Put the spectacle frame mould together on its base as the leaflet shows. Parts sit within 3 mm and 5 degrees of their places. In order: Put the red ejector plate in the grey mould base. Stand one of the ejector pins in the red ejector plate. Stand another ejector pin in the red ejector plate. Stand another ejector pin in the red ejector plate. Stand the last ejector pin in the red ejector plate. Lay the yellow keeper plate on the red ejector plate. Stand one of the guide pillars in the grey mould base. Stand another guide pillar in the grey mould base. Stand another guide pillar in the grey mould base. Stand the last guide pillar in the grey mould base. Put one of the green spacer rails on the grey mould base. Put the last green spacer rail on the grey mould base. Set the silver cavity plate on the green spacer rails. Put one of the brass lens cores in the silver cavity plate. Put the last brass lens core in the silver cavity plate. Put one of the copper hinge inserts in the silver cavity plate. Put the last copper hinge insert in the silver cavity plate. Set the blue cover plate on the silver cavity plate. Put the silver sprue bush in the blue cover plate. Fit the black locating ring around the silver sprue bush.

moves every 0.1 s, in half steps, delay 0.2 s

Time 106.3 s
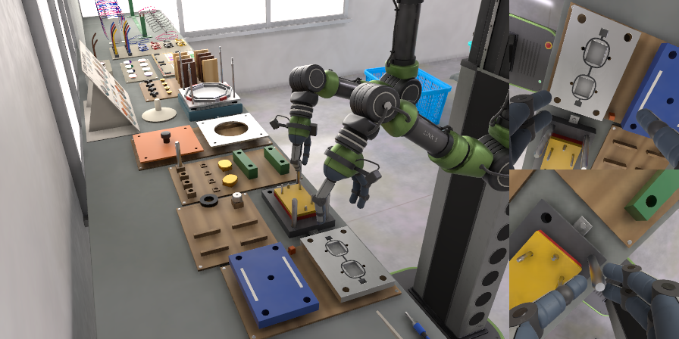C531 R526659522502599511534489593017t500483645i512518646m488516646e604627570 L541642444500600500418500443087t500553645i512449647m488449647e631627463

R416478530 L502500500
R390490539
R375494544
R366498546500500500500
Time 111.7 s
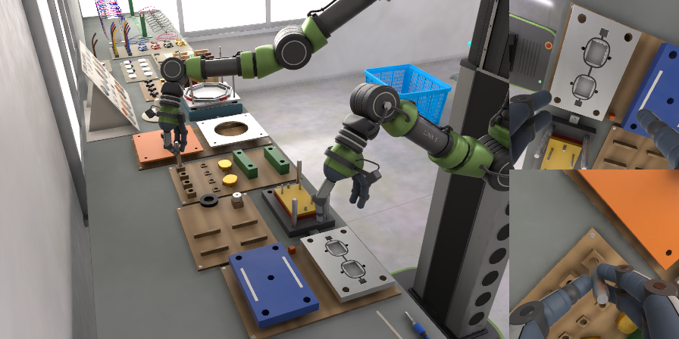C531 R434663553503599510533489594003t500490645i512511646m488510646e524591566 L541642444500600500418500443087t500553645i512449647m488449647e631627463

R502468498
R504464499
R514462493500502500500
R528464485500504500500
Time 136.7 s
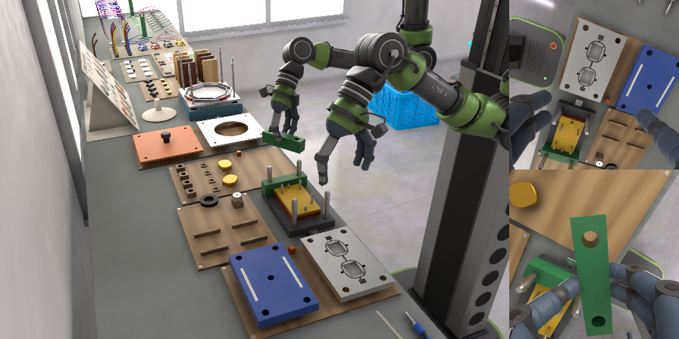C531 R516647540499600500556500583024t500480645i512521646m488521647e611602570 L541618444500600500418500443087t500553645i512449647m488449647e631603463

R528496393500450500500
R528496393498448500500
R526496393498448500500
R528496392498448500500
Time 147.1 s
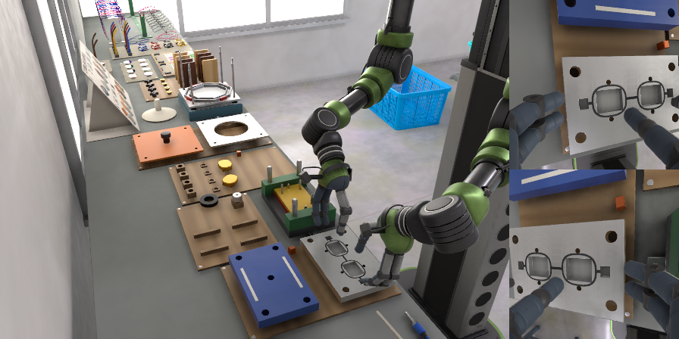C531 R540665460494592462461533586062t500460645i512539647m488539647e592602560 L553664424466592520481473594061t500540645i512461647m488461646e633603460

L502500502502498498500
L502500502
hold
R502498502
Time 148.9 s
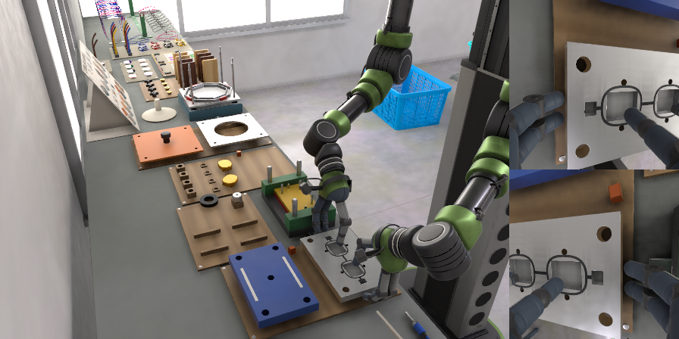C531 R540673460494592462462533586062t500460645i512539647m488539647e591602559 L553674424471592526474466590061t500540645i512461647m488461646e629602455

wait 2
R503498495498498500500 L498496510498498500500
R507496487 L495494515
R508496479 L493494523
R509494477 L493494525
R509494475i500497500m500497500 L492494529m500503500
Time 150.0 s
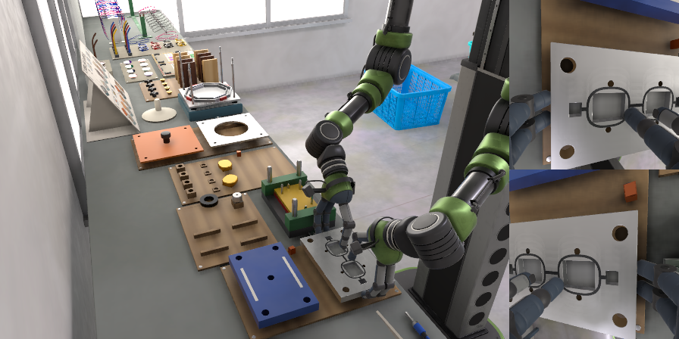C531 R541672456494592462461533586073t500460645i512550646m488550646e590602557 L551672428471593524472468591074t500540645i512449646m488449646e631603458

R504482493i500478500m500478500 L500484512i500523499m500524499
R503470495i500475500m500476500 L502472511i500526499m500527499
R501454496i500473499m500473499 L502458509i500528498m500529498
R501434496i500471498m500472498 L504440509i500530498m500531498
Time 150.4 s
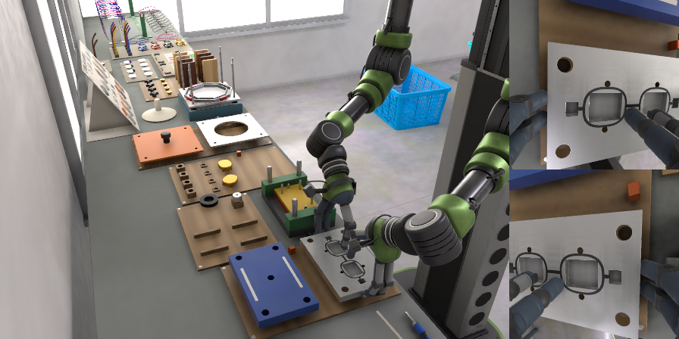C531 R542672456494593463461532586075t500460645i512552646m488552646e590602557 L551671428471593523472469591075t500540645i512448646m488447646e631603458

R502420498i500470497m500470497 L504428511i500531497m500532497
R502416498i500469496m500469496 L501426515i500531496m500532496
R500420502i500468496m500469496 L498430520i500531495m500532495
R496430511i500468495m500469495 L493438533i500531495m500532495
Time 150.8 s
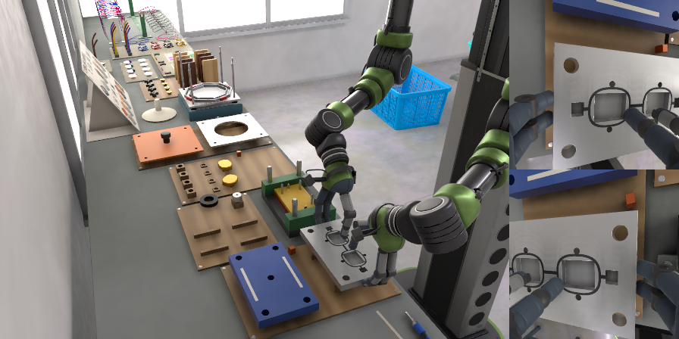C531 R541665457494593462461533586071t500460645i512549647m488548647e591602559 L551664427471593523472469591070t500540645i512453647m488452647e632603459

R489438524i500467495m500468495 L486446546m500532495
R483448541m500468494 L480456565i500530495m500532494
R478454557i500467494m500468494 L473464582i500530494m500532494
R473464574i500467494m500469494 L467472601i500530494m500532494
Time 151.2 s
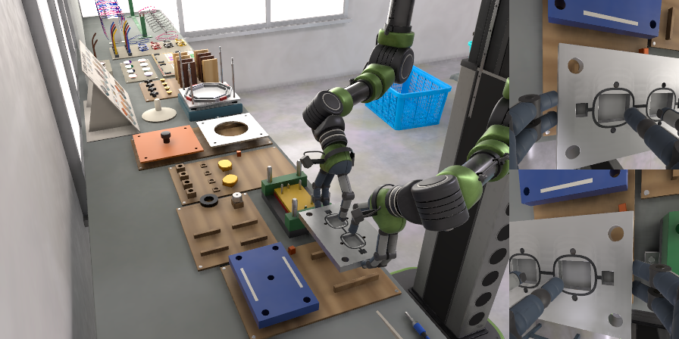C531 R540654461494593463461532586067t500460645i512544647m488543647e593603561 L550653429471593523472469591065t500540645i512458647m488457647e633603461

R467472589m500469493 L459478618i500530494m500532493
R461480602i500468493m500469493 L455486632i500530494m500532493
R457486612i500468493m500469493 L450492643i500531494m500533493
R453490619 L447496648
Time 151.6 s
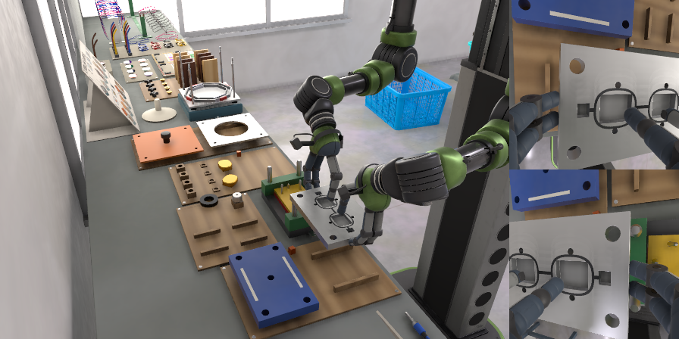C531 R534650474494593463461532586064t500460645i512541647m488541646e596603566 L545649442471593522472469591064t500540645i512459647m488459646e636603463

R453492621i500468493 L446496652m500533493
R455494617m500469493 L449496647i500531493
R459494610 L451496639
R467496593i500467492 L458496624
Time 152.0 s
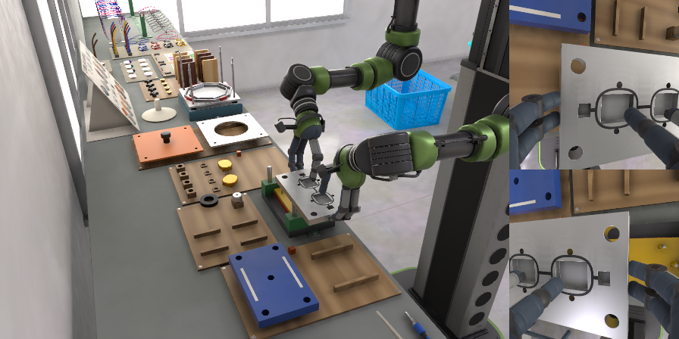C531 R526649495494592462462533586063t500460645i512540647m488540646e600603568 L537649462472593522472470591063t500540645i512460647m488460646e639603465

R474496576m500469493 L464496607
R482496556 L472494586m500532492
R490496537 L478492567
R496496518m500469493 L484492548
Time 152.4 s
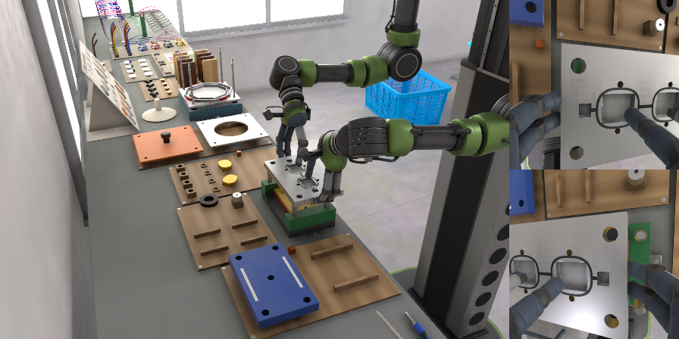C531 R519649511494592462462533586062t500460645i512539646m488539646e600603568 L531650478472593522472470591062t500540645i512461647m488461647e638603464

hold
hold
hold
Rm500469494
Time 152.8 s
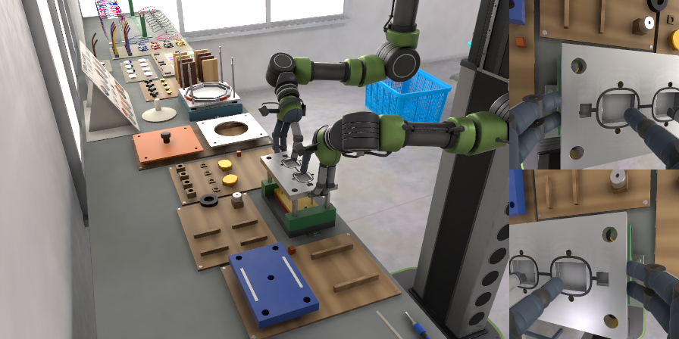C531 R517649517494592462462533586062t500460645i512539646m488539646e599603568 L529649484472593523472469591062t500540645i512461646m488461646e636603464

hold
R511500486 L497496516
R511508484494498499500i500469493 L497504516504504503500
R513514484 L499508516
R511514484i500470493m500470493 L499510516
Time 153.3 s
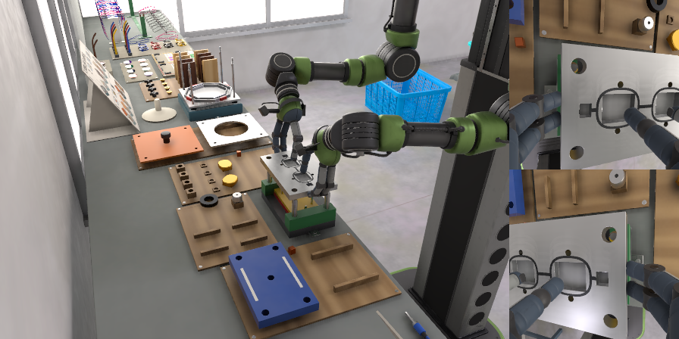C531 R517649517494593463462532587062t500460645i512538646m488539647e599603568 L529650484471593523472469591062t500540645i512461646m488461646e636603464

R511512484 L497506516504502503500
R510510484494498501500 L497506516
R510510484 L496504518
R509508486 L496504518
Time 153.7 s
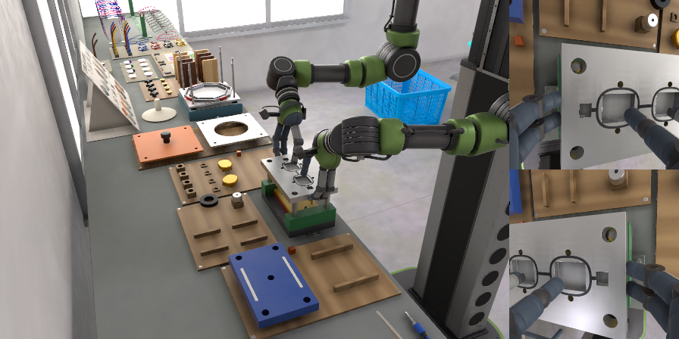C531 R518651517494592462462533586062t500460645i512538646m488539647e600603568 L529652484471593523473470591062t500540645i512461646m488461646e636603464

R509506486m500471493 L496502518
hold
Ri500471493
hold
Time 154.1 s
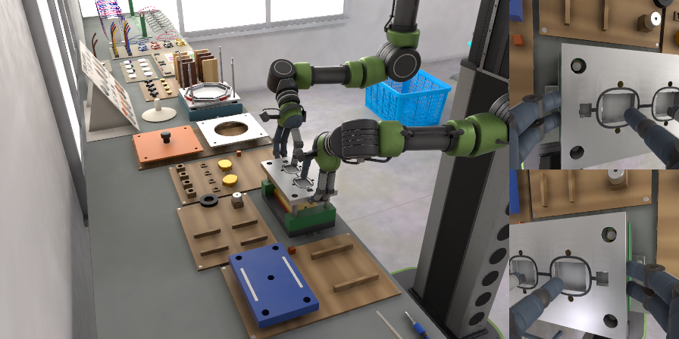C531 R517653517493592462462533586062t500460645i512538646m488539647e600603568 L529654484471593522473470591062t500540645i512461646m488461646e636603464

hold
R511508486i500471494 L496506518504502501500
R511522486495498497500 L496518518
R511540486 L496534518
R509548486 L495544515m500532493
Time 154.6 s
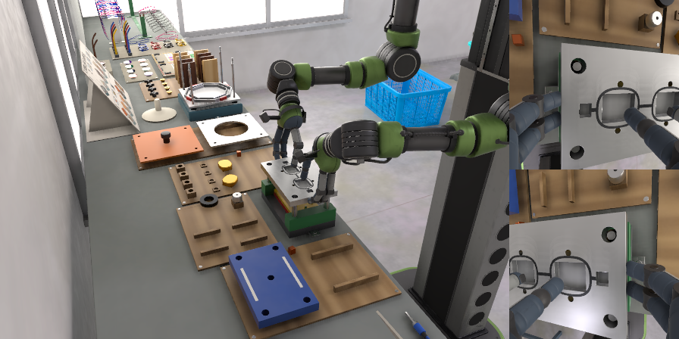C531 R517654517493592462461533586062t500460645i512538646m488539647e600603568 L529654484471593522473470591062t500540645i512461646m488461646e636603464

R510544484i500471494m500472494 L495540515
R510534484 L495530515506502501500
R510522484 L496520518
R509516486i500472494 L496512518
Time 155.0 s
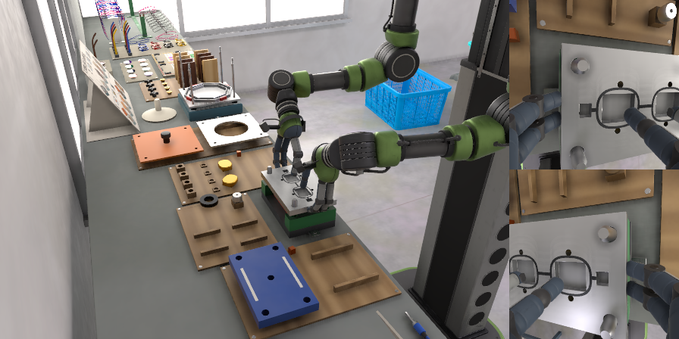C531 R518662517494592462462534586062t500460645i512539646m488539647e599603568 L529662484472593522473470591062t500540645i512461646m488461646e635603464

R511508486496498497500
hold
hold
hold
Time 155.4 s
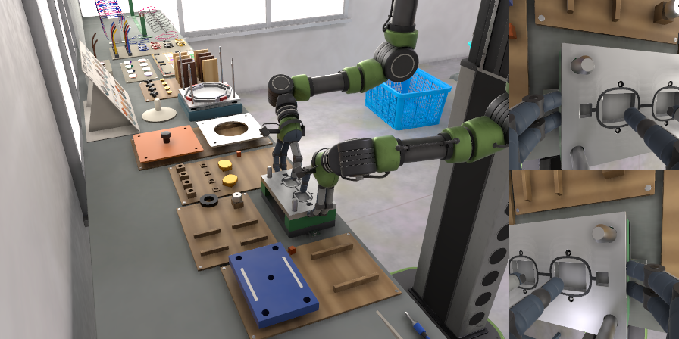C531 R517664517494592462462533586062t500460645i512539646m488539647e598603567 L529664484472593522473470591061t500540645i512461646m488461647e635603464

hold
R507502493 L498496508
R504502501 L502496500i500529494m500531493
R500500510 L506496491i500528494m500530493
R499500516i500475495m500475494 L507496485m500527493
R495496524i500479495m500479494 L510494480i500522494m500523493
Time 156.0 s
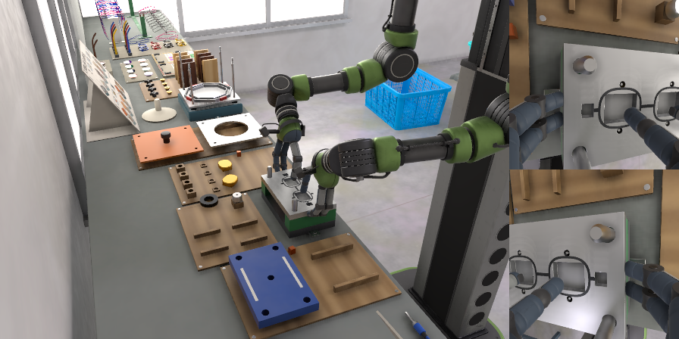C531 R517664517494592462462533586059t500460645i512536646m488536646e598603567 L530665483473593523473470591058t500540645i512464646m488464647e635603464

R495492525i500483496m500483495 L511490476i500516495m500518494
R496478522i500489497m500489497 L511474478i500510497m500512496
R497464516i500496499m500497499 L508460483500500500500i500502500m500504499
R496448509502506498500i500506501m500504501 L501450484498496498500i500486504m500496501
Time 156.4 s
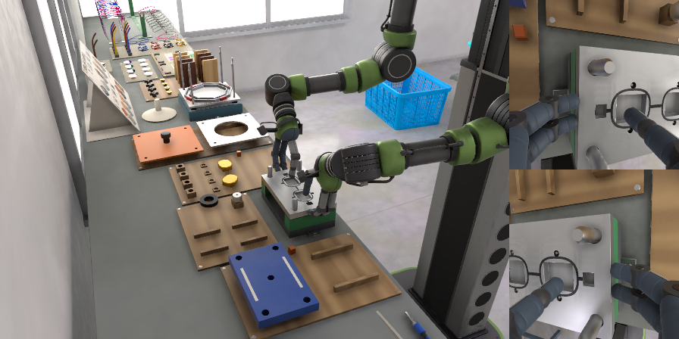C531 R516665521495592461462535586045t500460645i512522644m488522643e597603567 L531664479472593524473468591043t500540645i512480643m488480643e635603464

R493440507505512497500i500518503m500516504 L494446478497490493500i500479504m500481505
R480446506507518495500i500519503m500519504 L483450456496480489500i500481503m500479505
R467458510509522496500i500515502m500516503 L471454433493472484500m500482503
R452478513511526494500 L461462412492464480500
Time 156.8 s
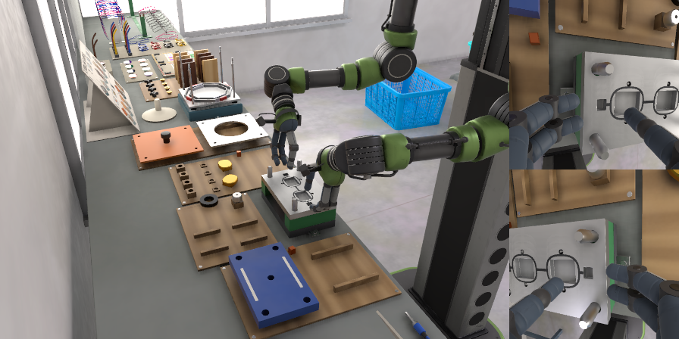C531 R515658523495592461464535587046t500460645i512524644m488523644e597603567 L531658477472593523472469591047t500540645i512473645m488479643e636603464

R440492516514532493500 L453464402490460478500
R429508518516536491500 L452468398490458478500
R423518519518540490500 L450468396489456475500i500499500
R423524519518542490500 L452468396489456475500
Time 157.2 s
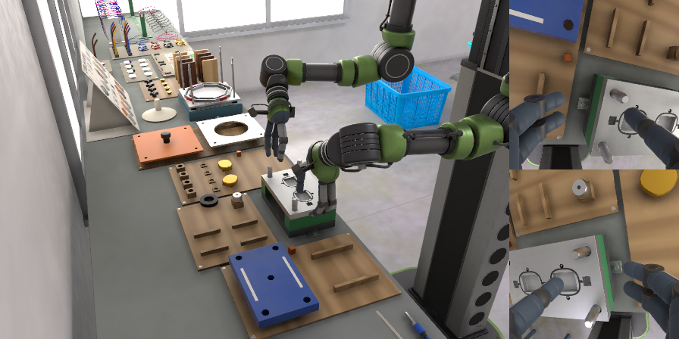C531 R509653525493594467477531592061t500460645i512538646m488538647e594603567 L526651465478596516454476585061t500540645i512462647m488462646e630603462

R423528519518544490500 L452468396489456475500
R425530519518544490500 L453468399490460478500
R425532519518544490500 L455470403490462480500
R425536519520544490500 L464474419491470484500
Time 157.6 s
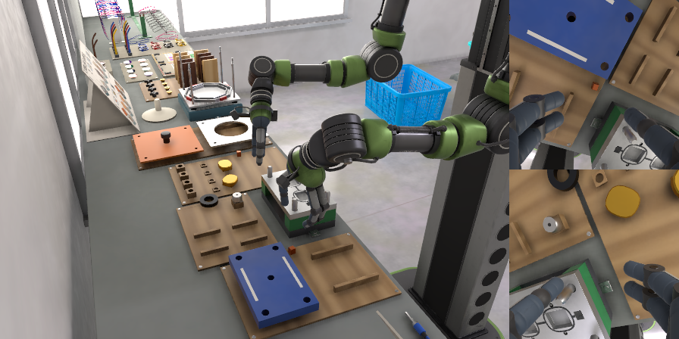C531 R496657528493597478500522598061t500460645i512538646m488538647e586602566 L518647448489599507432488573061t500540645i512461647m488461646e618601458

R425540519520542490500 L472480437492476488500
R431546516518540491500 L485488462495486493500
R442548515516536493500 L493492482
R461546510513530495500
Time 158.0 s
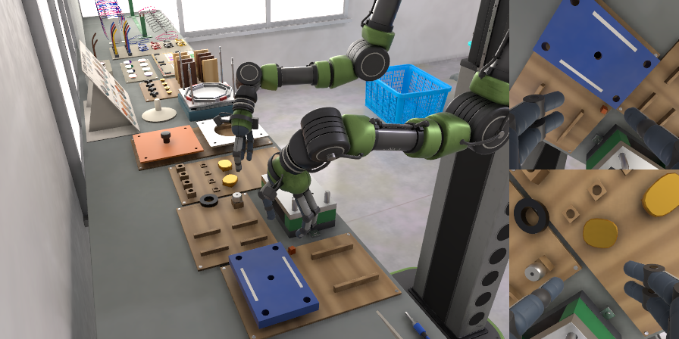C531 R485662531496599489521512597061t500460645i512538646m488538647e576600565 L512643435498600502420497561061t500540645i512461647m488461646e607598453

R476538507511522496500
R491524504507514497500
hold
hold
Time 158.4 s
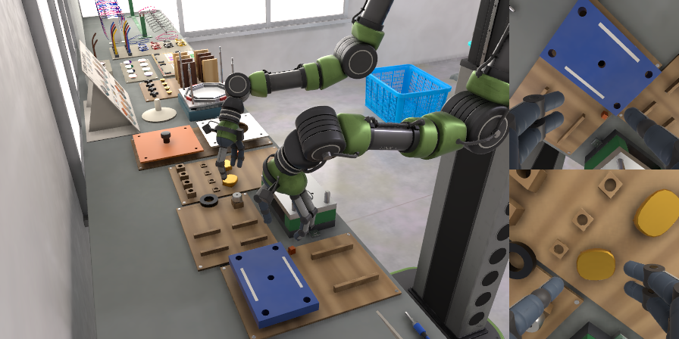C531 R476671533500600498541502591061t500460645i512538646m488538647e568598563 L510642432500600500418500557061t500540645i512461647m488461646e605597452

R502500500
hold
hold
R502512500t500503500i500498500m500498500 Lt500492500i500508500m500508500
R502526502t500506500i500495500m500495500 Lt500488500i500512500m500512500
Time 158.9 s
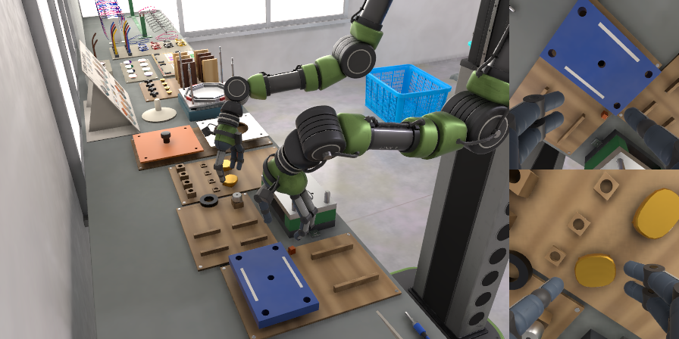C531 R475672534500600500544500590061t500460645i512538646m488538647e567597563 L510642432500600500418500557061t500540645i512461647m488461646e606597452

R502536502t500501500i500499500m500499500 Lt500488500i500512500m500512500
R502534502i500501500m500501500 Lt500488500i500512500m500512500
R502522500 Lt500489500i500512500m500512500
R502510500 Lt500494498i500505499m500505499
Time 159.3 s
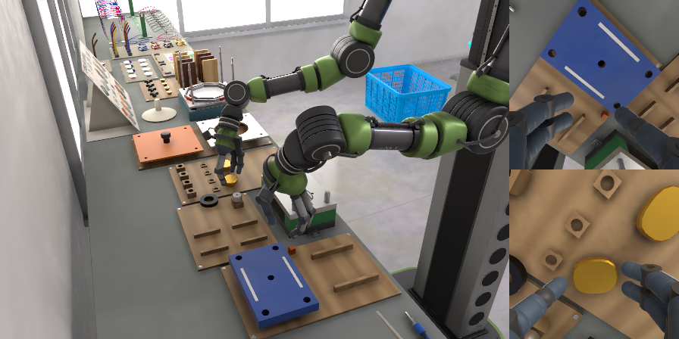C531 R475676534500600500544500590056t500463645i512536646m488536647e566597562 L510642432500600500418500557039t500528645i512472647m488472647e606597452

Lt500498500i500502500m500502500
Lt500496499i500503499m500503499
Lt500488496i500510497m500510497
Lt500499500i500501500m500501500
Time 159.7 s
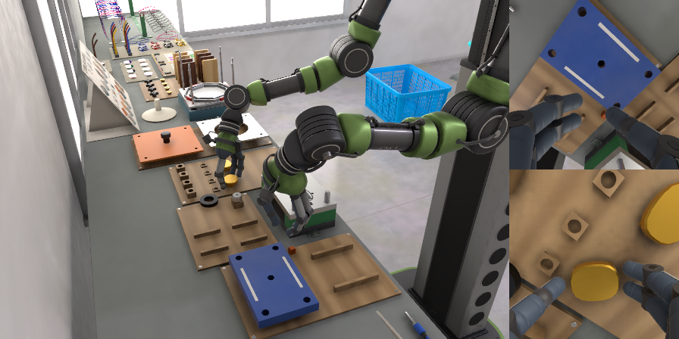C531 R475679534500600500544500590059t500461645i512537646m488537647e565597562 L510642432500600500418500557023t500520644i512480646m488480646e605597452

Lt500493498i500506499m500506499
Lt500505503i500497502m500496502
L502500498t500498500i500502500m500502500
Lt500505502i500497501m500497501
hold
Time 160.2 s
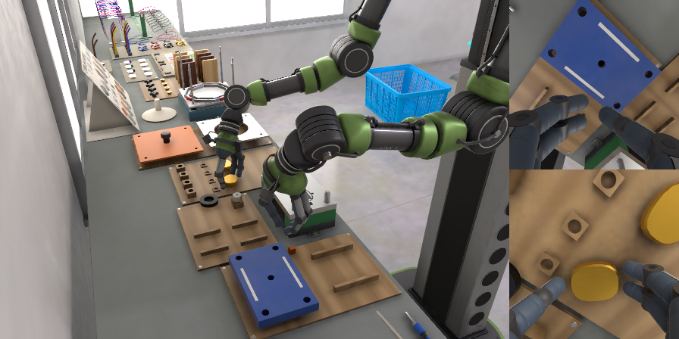C531 R475679534500600500544500590059t500461645i512537646m488537647e565597562 L510642432500600500418500557010t500513643i512486645m488486645e605597452

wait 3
Rt500505500i500495500m500495500 L504498501
hold
Rt500505500i500495500m500495500
Rt500505500i500495500m500495500
Rt500505500i500495500m500495500
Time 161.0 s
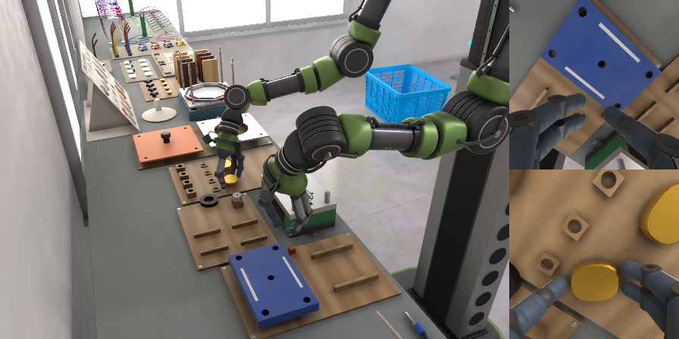C531 R475679534500600500544500590055t500464645i512535646m488535647e565597562 L511642431500600500418500557018t500518645i512483646m488483646e606597452

Rt500505500i500495500m500495500
Rt500501500i500499500m500499500
Rt500506499i500495499m500494499
Rt500513497i500491498m500489498
Rt500517495i500487497m500486496
R502492500i500488497
R502478500502498500500t500517495i500487497m500486496
R505458497500492500500 L502498500
R507436493500488500500t500516496
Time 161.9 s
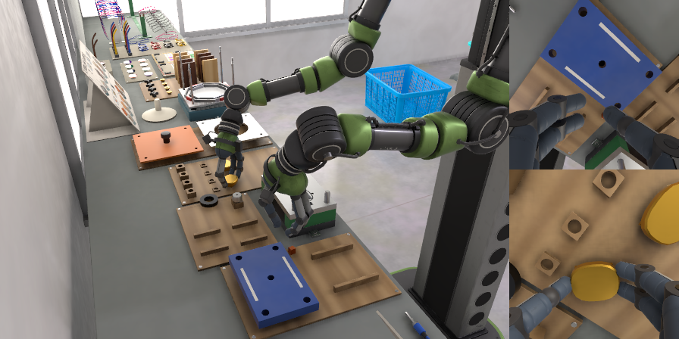C531 R475679534500600500544500590043t500470645i512530646m488530647e565597562 L511642431500600500418500557018t500518645i512483646m488483646e606597452

R517420487500482500500
R526414481500478500500
R537416471500476500500
R546424463500474500500
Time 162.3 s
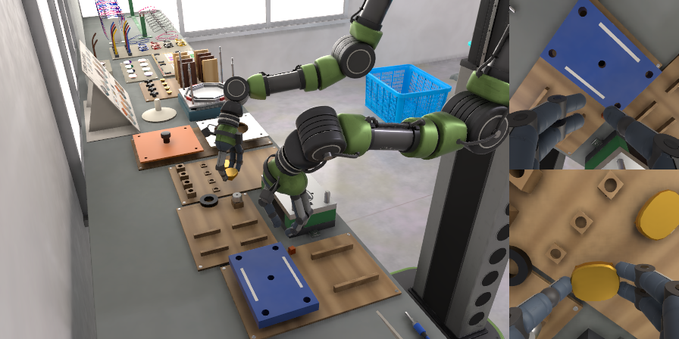C531 R476671533500600500539500592043t500470645i512530646m488530647e567597563 L511642432500600500418500557018t500518645i512483646m488483646e606597452

R557436452500474500500
R566446446500472500500
R579454435500470500500
R591462425500466500500
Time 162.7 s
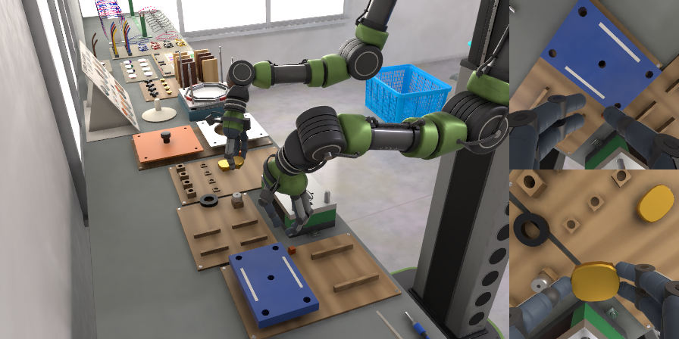C531 R481660529500600500528500596043t500470645i512530646m488530647e572599562 L511642431500600500418500557018t500518645i512483646m488483646e606597452

R603466415500462498500
R611468408500458498500
R608472410500460498500
R603476415500462500500
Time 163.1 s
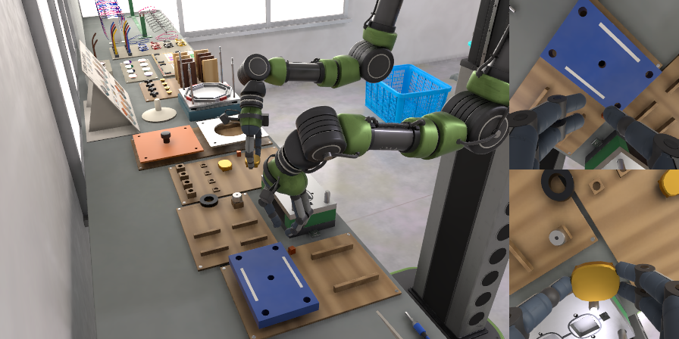C531 R495652517499600500509500600043t500470645i512530646m488530647e580601561 L511642431500600500418500557018t500518645i512483646m488483646e606597452

R593482423498466500500
R586492430498470498500
R574504440498474498500
R564516448500478498500
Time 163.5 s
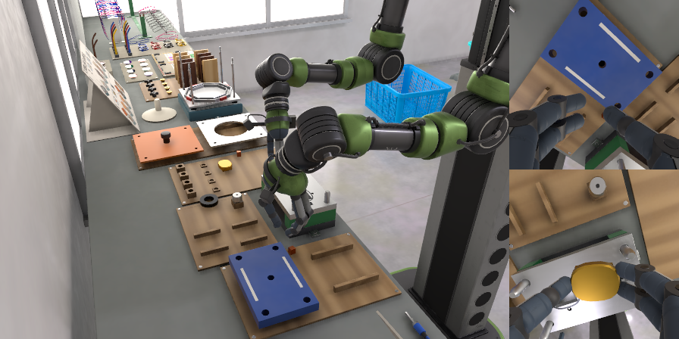C531 R512649503499600501488499599043t500470645i512530646m488530647e586602561 L511642431500600500418500557018t500518645i512483646m488483646e606597452

R551530459500480500500
R541542468500482500500
R529550479498484500500
R519550488498486500500
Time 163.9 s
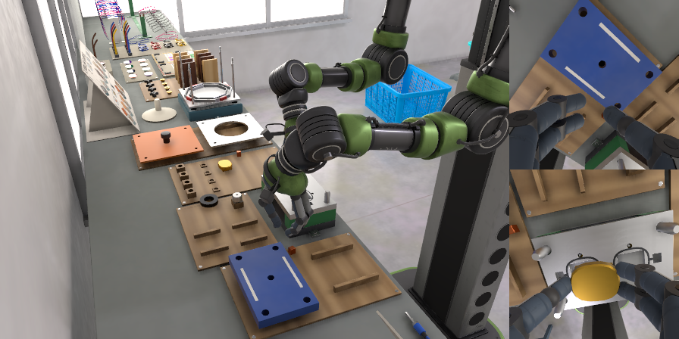C531 R522650493500600501474499597042t500470645i512530646m488530647e588602560 L511642431500600500418500557018t500518645i512483646m488483646e606597452

R509542494498490500500
hold
hold
hold
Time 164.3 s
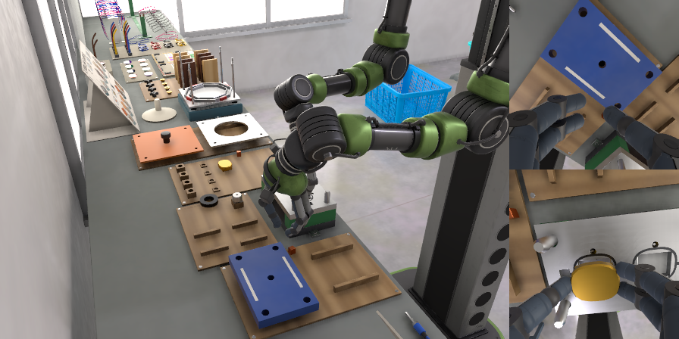C531 R526659491500600500467500594042t500470645i512530646m488530647e589602560 L511642431500600500418500557018t500518645i512483646m488483646e606597452

hold
R502498502
R503502505
R503506507
R503508507
R501508504
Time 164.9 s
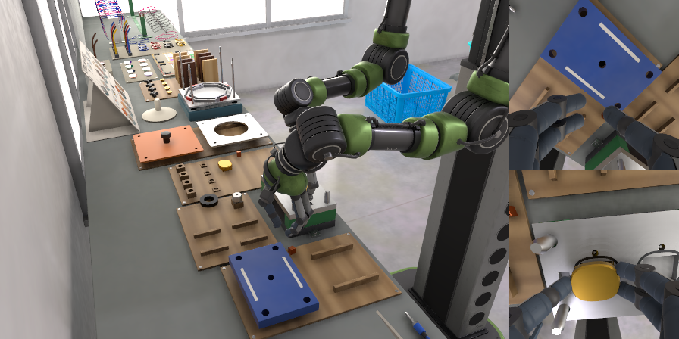C531 R526660490500600500466500594042t500470645i512530646m488530647e588602560 L511642431500600500418500557018t500518645i512483646m488483646e606597452

R502506502
R502506500
hold
hold
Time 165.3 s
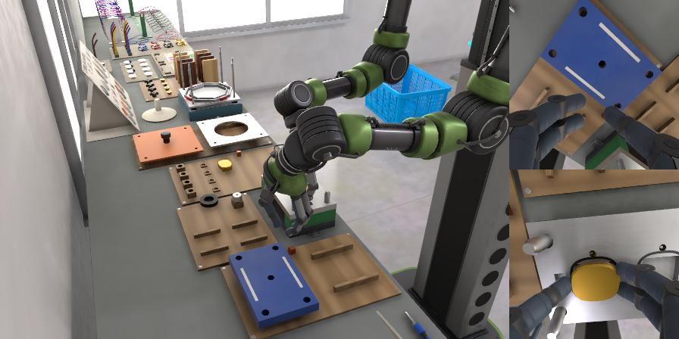C531 R526662491500600500466500594042t500470645i512530646m488530647e589602560 L511642431500600500418500557018t500518645i512483646m488483646e606597452

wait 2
R502498502500502500500t500508499i500493499m500493499
Rt500499500i500499500m500499500
Rt500499500i500502500m500502500
R502498500500500500500t500498500i500503500m500503500
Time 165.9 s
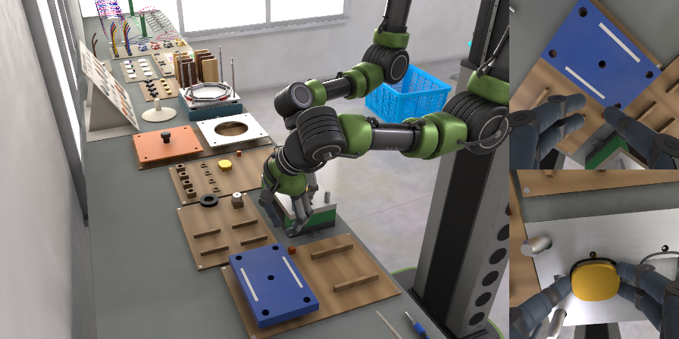C531 R526663491500600500466500594043t500470645i512530646m488530647e589602560 L511642431500600500418500557018t500518645i512483646m488483646e606597452

Rt500497500i500504500m500504500
R502498500t500494500i500506500m500506500
R502492502
R502480502
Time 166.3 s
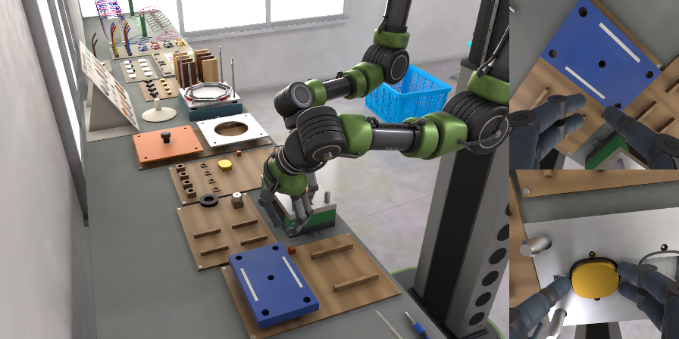C531 R526662491500600500466500594049t500467645i512532647m488533647e589602560 L511642431500600500418500557018t500518645i512483646m488483646e606597452

R502462502i500502500
R502446500t500499500
R502434500
R502428500
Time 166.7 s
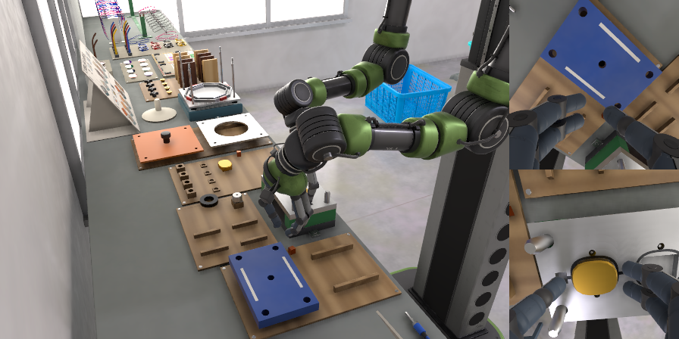C531 R526660491500600500466500594058t500462645i512537647m488537647e589602560 L511642431500600500418500557018t500518645i512483646m488483646e606597452

R502436500500498500500
R502448502
R502468502
hold
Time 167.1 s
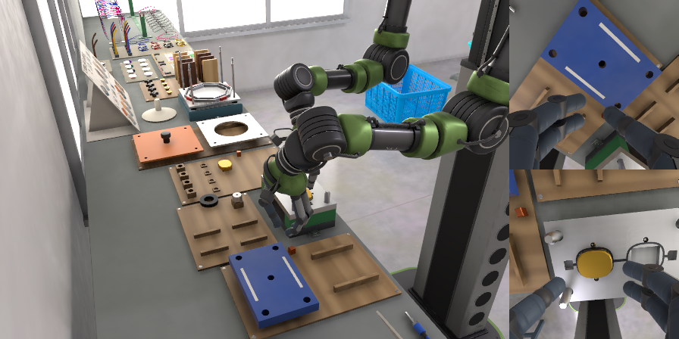C531 R526651491500600500466500594059t500462645i512537647m488537647e588602560 L511642431500600500418500557018t500518645i512483646m488483646e606597452

hold
hold
hold
B500504500
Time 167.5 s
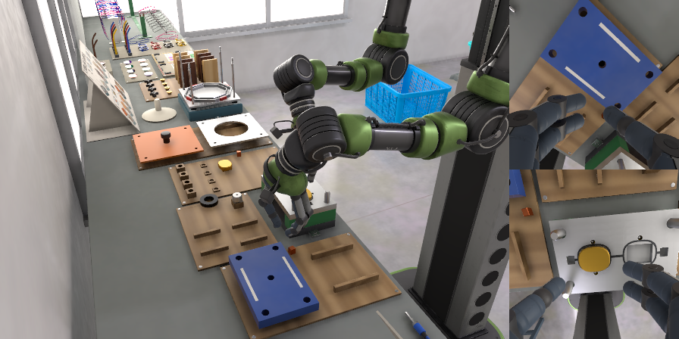C531 R526646491500600500465500594059t500462645i512537647m488537647e588602560 L511642431500600500418500557018t500518645i512483646m488483646e606597452

B499516500
B498531499
B497543499
B497545499
B497539500
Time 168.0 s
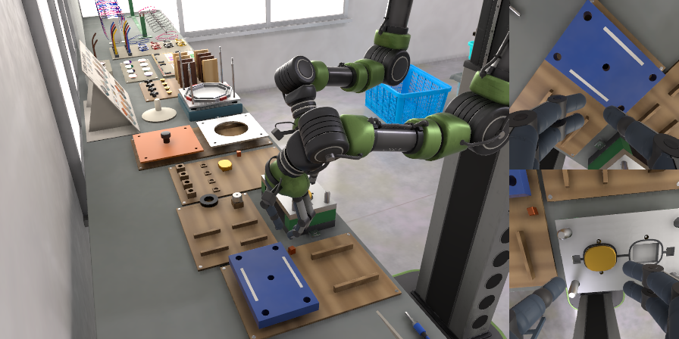C531 R527646488501600499465501594059t500462645i512537647m488537647e590602554 L512642428500600499418501557018t500518645i512483646m488483646e608597447

B498525500
hold
hold
hold
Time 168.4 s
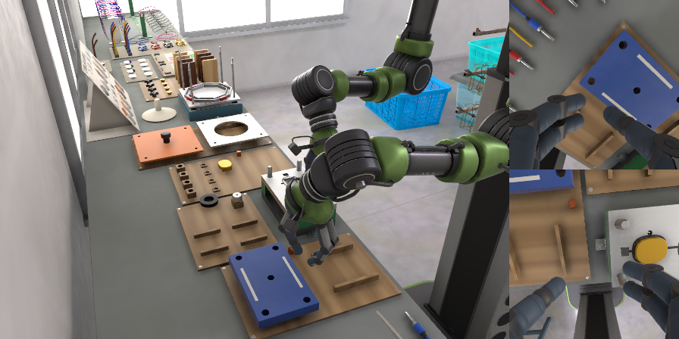C531 R535646470500600501465499594059t500462645i512537647m488537647e597602540 L520643411500600501418499557018t500518645i512483646m488483646e614597432

hold
hold
hold
hold
